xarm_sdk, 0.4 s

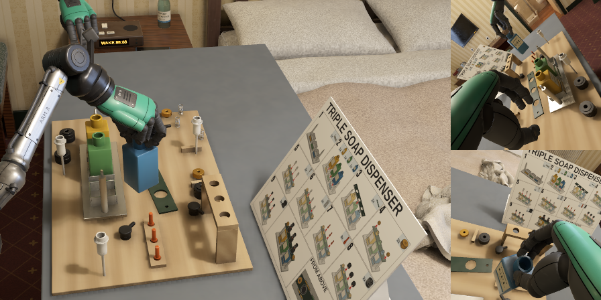R 573 -156 230, 6 24 -97, 97 -25 0, 19, tips 15 30 124, 24 63 125, 6 65 125, -10 43 56, -22 42 51. L 476 277 202, 13 -27 -96, -16 94 -28, 31, tips 15 -23 124, 24 -70 125, 6 -70 125, -10 -40 66, -22 -39 59. Base. Camera 483 -1174 902, 20 80 -56, 98 -22 4
right.set_servo_cartesian([573.4, -155.6, 229.8, 179.9, -14.5, 75.8])
right.set_gripper_position(167)
right.move_thumb(15.2, 29.7, 124.0)
right.move_index(23.8, 62.6, 124.7)
right.move_middle(5.9, 64.7, 124.9)
right.move_ring(-10.4, 43.2, 55.8)
right.move_little(-21.9, 41.8, 50.9)
left.set_servo_cartesian([476.2, 276.8, 202.5, -163.4, 4.5, -169.0])
left.set_gripper_position(279)
left.move_thumb(14.9, -23.4, 124.4)
left.move_index(23.7, -69.9, 125.2)
left.move_middle(6.1, -69.9, 125.5)
left.move_ring(-9.8, -39.9, 66.0)
left.move_little(-21.7, -39.1, 59.2)
base.move(0.0, 0.0, 0.0)

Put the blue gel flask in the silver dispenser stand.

right.set_servo_cartesian([536.7, -102.8, 249.0, 180.0, -14.5, 106.6])
right.set_gripper_position(37)
right.move_thumb(16.2, 45.0, 119.5)
right.move_index(22.7, 56.2, 122.8)
right.move_middle(5.7, 56.6, 121.9)
right.move_ring(-10.6, 42.8, 55.8)
right.move_little(-21.2, 40.9, 51.3)
left.set_servo_cartesian([476.1, 276.9, 202.0, -163.4, 4.5, -168.9])
left.move_thumb(14.9, -23.5, 124.4)
left.move_index(23.7, -69.6, 125.2)
left.move_middle(6.1, -69.8, 125.5)
left.move_ring(-9.8, -39.9, 65.6)
left.move_little(-21.6, -39.1, 59.3)
base.move(-0.1, -0.1, 0.0)
